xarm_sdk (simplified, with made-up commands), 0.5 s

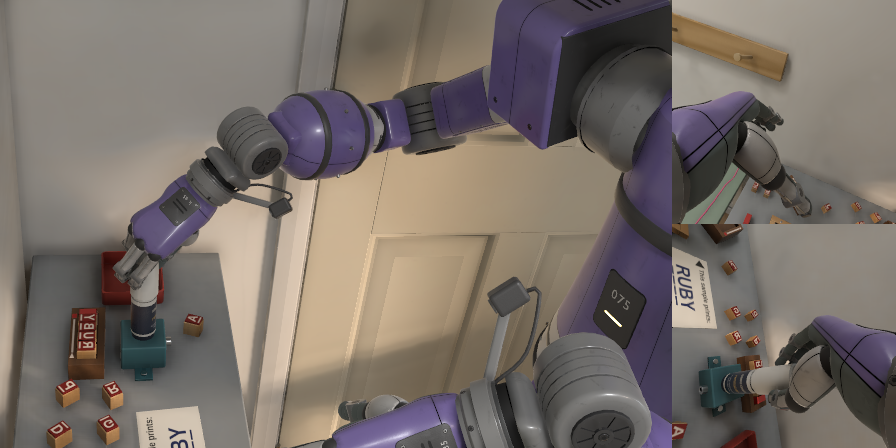R 408 -420 153, 21 -39 -90, 89 46 0, 30, tips 15 23 124, 24 67 125, 6 67 125, -10 43 56. L 442 58 356, 26 -71 -65, -95 -31 -5, 96, tips 15 12 123, 21 -106 124, 4 -106 125, -13 -107 122. Base. Camera 696 442 884, -45 -69 -57, -88 46 14
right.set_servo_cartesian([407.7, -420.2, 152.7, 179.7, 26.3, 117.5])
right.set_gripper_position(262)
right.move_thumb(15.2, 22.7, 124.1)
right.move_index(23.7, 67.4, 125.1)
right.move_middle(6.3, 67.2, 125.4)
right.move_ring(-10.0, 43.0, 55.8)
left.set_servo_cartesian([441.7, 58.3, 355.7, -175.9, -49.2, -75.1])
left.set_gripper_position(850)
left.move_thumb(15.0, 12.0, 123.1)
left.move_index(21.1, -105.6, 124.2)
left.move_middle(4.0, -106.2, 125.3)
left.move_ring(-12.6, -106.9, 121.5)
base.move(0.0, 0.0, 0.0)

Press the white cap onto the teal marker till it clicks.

right.set_servo_cartesian([407.8, -419.8, 146.4, 179.7, 26.3, 117.6])
right.set_gripper_position(116)
right.move_thumb(18.5, 59.8, 110.1)
right.move_index(21.7, 48.8, 118.6)
right.move_middle(5.2, 48.7, 116.9)
right.move_ring(-10.0, 43.2, 56.9)
left.set_servo_cartesian([441.6, 58.1, 355.6, -175.9, -49.2, -75.1])
base.move(-0.1, -0.1, 0.0)
